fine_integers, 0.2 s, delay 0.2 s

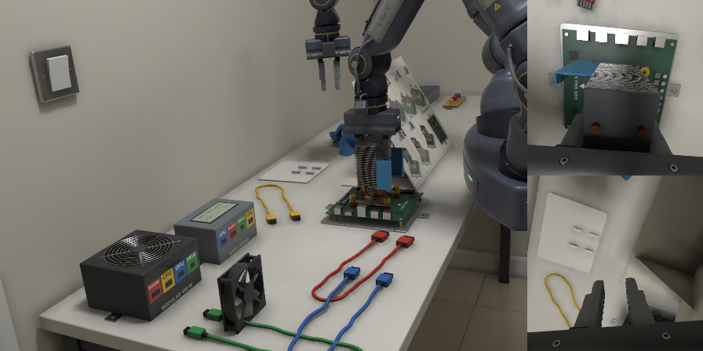R 477 -328 241, 0 0 -100, -99 -14 0, 24. L 365 -46 110, 0 0 -100, 96 -29 0, 44. Base. Camera 320 1186 500, 22 -93 -31, -98 -20 -10
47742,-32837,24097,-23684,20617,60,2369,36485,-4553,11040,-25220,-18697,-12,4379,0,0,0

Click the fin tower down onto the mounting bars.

47738,-32831,24097,-23684,20617,59,2369,36477,-4544,10126,-25217,-18693,-11,3384,-6,9,1
